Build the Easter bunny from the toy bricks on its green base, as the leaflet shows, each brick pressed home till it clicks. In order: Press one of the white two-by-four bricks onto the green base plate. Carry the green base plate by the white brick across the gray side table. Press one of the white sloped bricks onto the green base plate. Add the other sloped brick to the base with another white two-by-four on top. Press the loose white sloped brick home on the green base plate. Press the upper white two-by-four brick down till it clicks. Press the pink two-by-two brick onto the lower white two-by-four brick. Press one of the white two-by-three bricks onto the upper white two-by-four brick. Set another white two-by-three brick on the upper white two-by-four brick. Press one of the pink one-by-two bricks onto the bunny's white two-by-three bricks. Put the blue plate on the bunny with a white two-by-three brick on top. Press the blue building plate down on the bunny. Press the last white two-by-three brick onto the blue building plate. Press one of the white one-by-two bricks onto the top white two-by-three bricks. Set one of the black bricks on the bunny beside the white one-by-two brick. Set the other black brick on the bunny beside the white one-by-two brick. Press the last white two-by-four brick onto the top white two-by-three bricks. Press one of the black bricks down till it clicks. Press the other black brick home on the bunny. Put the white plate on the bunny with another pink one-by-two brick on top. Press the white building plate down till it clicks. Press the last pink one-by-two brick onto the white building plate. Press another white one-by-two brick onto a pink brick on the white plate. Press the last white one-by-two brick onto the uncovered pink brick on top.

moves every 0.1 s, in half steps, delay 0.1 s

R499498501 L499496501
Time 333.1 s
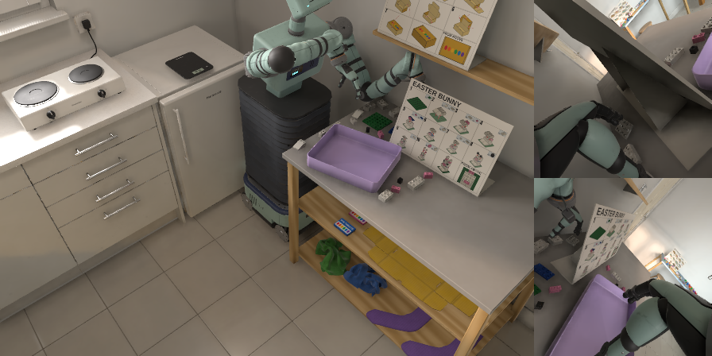C543 R569753645500600500564500423081t513490603i518589604m503590605e502695610 L646784651500600500436500577081t513510603i518411604m503411605e599795704

E492501
E472503
E443506
E411510
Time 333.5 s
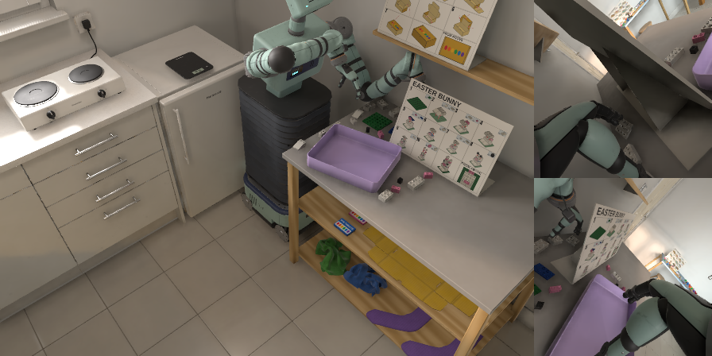C543 R569753645500600500564500423081t513490603i518589604m503590605e502695610 L646784651500600500436500577081t513510603i518411604m503411605e599795704

E383513
E363516
E351517
R498496501 E348517
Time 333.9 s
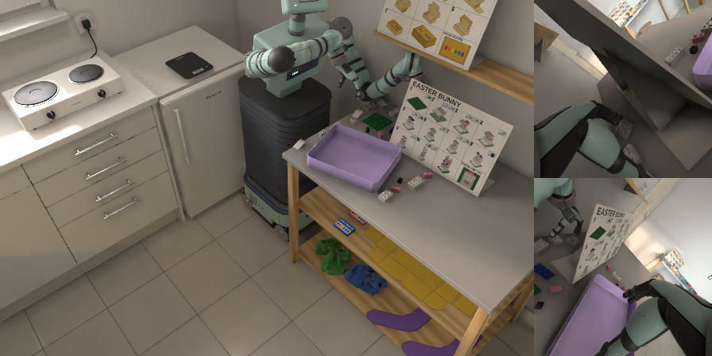C543 R569753645500600500564500423081t513490603i518589604m503590605e502695610 L646784651500600500436500577081t513510603i518411604m503411605e599795704

E356516
E373515
E398512
E429508
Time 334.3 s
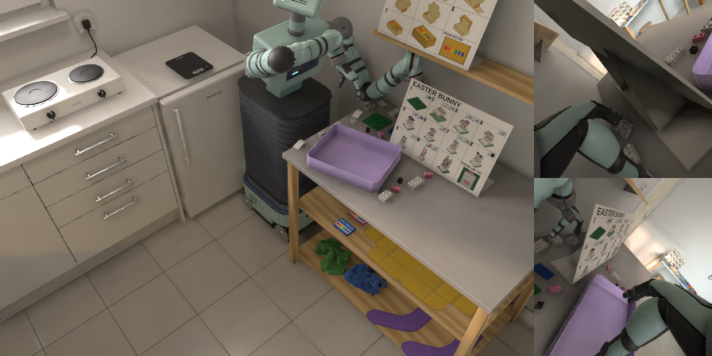C543 R568753645500600500564500423081t513490603i518589604m503590605e502695610 L646784651500600500436500577081t513510603i518411604m503411605e599795704

hold
hold
hold
hold
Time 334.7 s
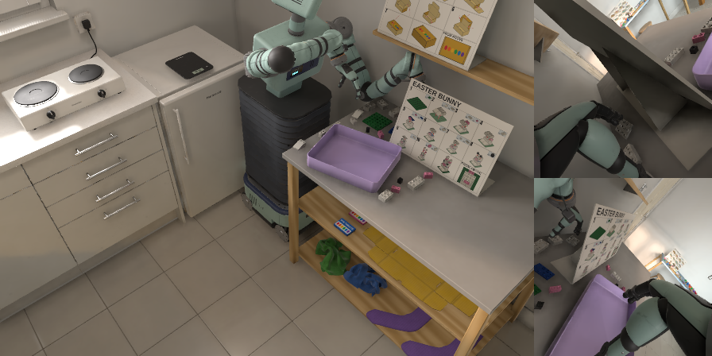C543 R568753645500600500564500423081t513490603i518589604m503590605e502695610 L646784651500600500436500577081t513510603i518411604m503411605e599795704

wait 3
E503500
E517499
E540497
E567495
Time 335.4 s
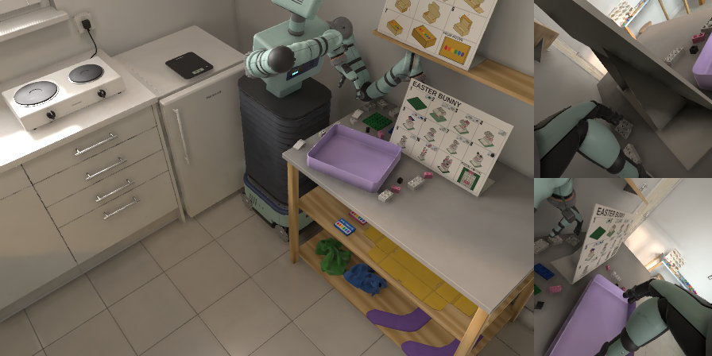C543 R568753645500600500564500423081t513490603i518589604m503590605e502695610 L646784651500600500436500577081t513510603i518411604m503411605e599795704

E595493
E619491
E640490
E655488
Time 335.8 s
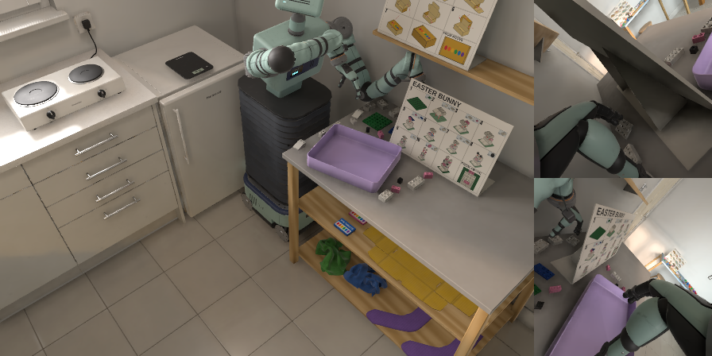C543 R568753645500600500564500423081t513490603i518589604m503590605e502695610 L646784651500600500436500577081t513510603i518411604m503411605e599795704

E664488
E668487
E665488
E656488
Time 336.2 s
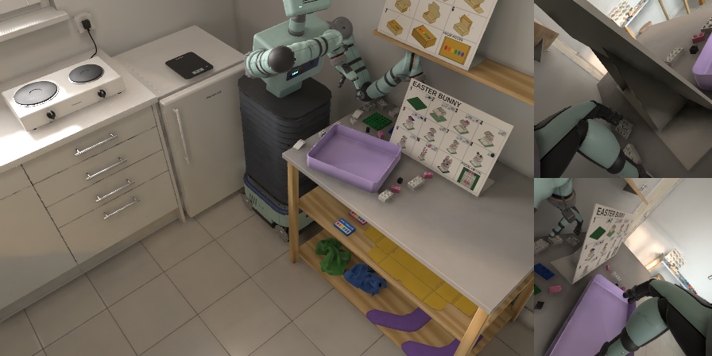C543 R569753645500600500564500423081t513490603i518589604m503590605e502695610 L646784651500600500436500577081t513510603i518411604m503411605e599795704

E641489
E622491
E597493
E569495
